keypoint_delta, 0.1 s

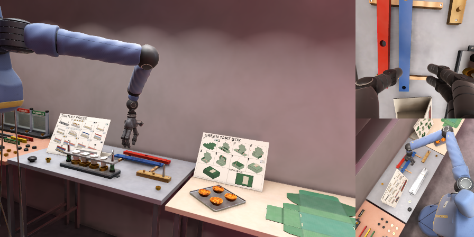R -283 481 1669, -1 100 -1, -38 -1 -92, 56, tips 0 -40 176, 15 39 178, -15 39 178. Base. Camera 1419, 1 17 99, 100 -7 0

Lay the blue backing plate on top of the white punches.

R541516516504500506500501497t500500500i500500500m500500500 B500500500
